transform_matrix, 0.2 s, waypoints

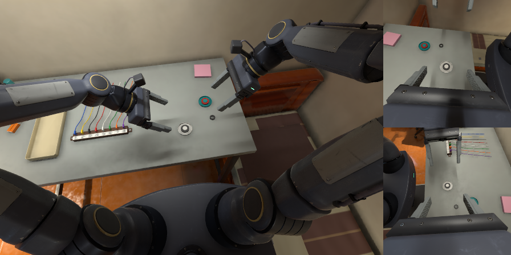R 391 -154 179, 0 63 -78, 100 0 0, 80. L 391 18 116, 0 -73 -69, -100 0 0, 100. Camera 38 -11 634, 49 -8 -87, -16 -99 0
right matrix: 0.007 1.000 -0.001 0.391 0.781 -0.005 0.625 -0.154 0.625 -0.005 -0.781 0.179; gripper: 0.080
left matrix: 0.004 -1.000 -0.001 0.391 -0.687 -0.002 -0.726 0.018 0.726 0.004 -0.687 0.116; gripper: 0.100

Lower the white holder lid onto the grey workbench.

done
